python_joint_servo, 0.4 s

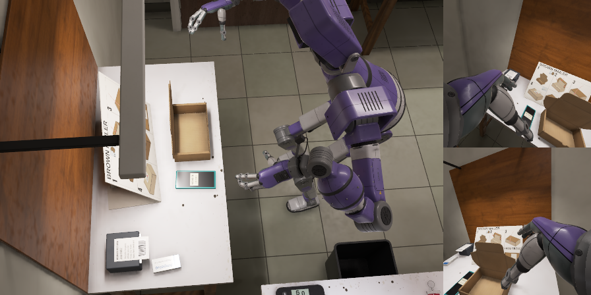R joints 35 66 27 133 -101 59 -123, 468 -245 333, 36 66 -66, 93 -18 33, 96, tips 15 -12 123, 21 106 124, 4 106 125, -13 107 122. L joints 37 69 29 137 76 -80 89, 443 267 313, 36 -65 -67, -85 -52 5, 96, tips 15 12 123, 21 -106 124, 4 -106 125, -13 -107 122. Torso joints 381. Base. Camera 703 782 1614, -13 -41 -90, -97 23 3
right.servo_j([0.610, 1.157, 0.472, 2.314, -1.761, 1.037, -2.151])
right.gripper.move(0.096)
right.move_thumb(0.015, -0.012, 0.123)
right.move_index(0.021, 0.106, 0.124)
right.move_middle(0.004, 0.106, 0.125)
right.move_ring(-0.013, 0.107, 0.122)
left.servo_j([0.645, 1.209, 0.507, 2.399, 1.318, -1.397, 1.557])
left.gripper.move(0.096)
left.move_thumb(0.015, 0.012, 0.123)
left.move_index(0.021, -0.106, 0.124)
left.move_middle(0.004, -0.106, 0.125)
left.move_ring(-0.013, -0.107, 0.122)
torso.move(0.381)
base.move(0.000, 0.000, 0.000)

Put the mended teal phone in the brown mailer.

right.servo_j([0.607, 1.155, 0.478, 2.315, -1.758, 1.041, -2.154])
left.servo_j([0.645, 1.208, 0.511, 2.403, 1.319, -1.400, 1.560])
base.move(0.024, 0.038, -0.140)
